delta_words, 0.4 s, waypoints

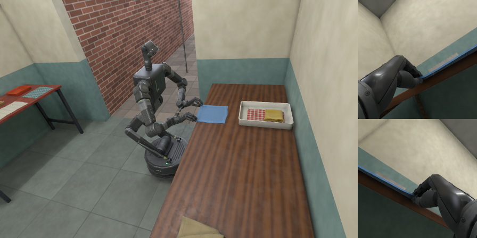R 12 971 1333, 90 35 -24, 33 -94 -11, 0, tips 16 38 125, 22 51 126, 4 51 127, -13 47 122, -28 49 109. L 79 971 1544, 87 35 -34, -33 94 11, 0, tips 15 -37 126, 22 -49 125, 4 -49 126, -12 -47 122, -27 -49 110. Base. Camera 986, -8 58 81, 99 13 0

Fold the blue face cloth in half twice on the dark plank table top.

R right 21 up 37 near 5 tipaway 2 tipleft 5t501517494i498490496m500494497r500501500l500500500 L right 20 up 35 near 5 tipaway 2 tipleft 5t502480493i499508497m501507497r500500500l500500500 B500500500
